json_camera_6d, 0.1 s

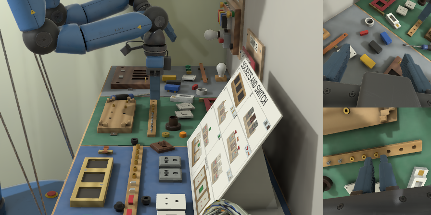R -20 -39 1481, -1 94 33, 0 -33 94, 14. L -4 -242 1742, 43 78 -46, -84 17 -51, 94. Base. Camera 510, 1 -94 -34
{"right": {"position": [-0.020, -0.039, 1.481], "rotation": [-1.000, -0.009, 0.002, 0.005, -0.331, 0.943], "gripper": 0.014}, "left": {"position": [-0.004, -0.242, 1.742], "rotation": [0.314, -0.608, -0.729, -0.845, 0.172, -0.507], "gripper": 0.094}, "base": [0.000, 0.000, 0.000]}

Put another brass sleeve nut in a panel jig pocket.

{"right": {"position": [-0.020, -0.023, 1.486], "rotation": [-1.000, -0.009, 0.002, 0.005, -0.332, 0.943], "gripper": 0.014}, "left": {"position": [-0.004, -0.242, 1.742], "rotation": [0.312, -0.609, -0.729, -0.845, 0.173, -0.506], "gripper": 0.094}, "base": [0.000, 0.000, 0.000]}
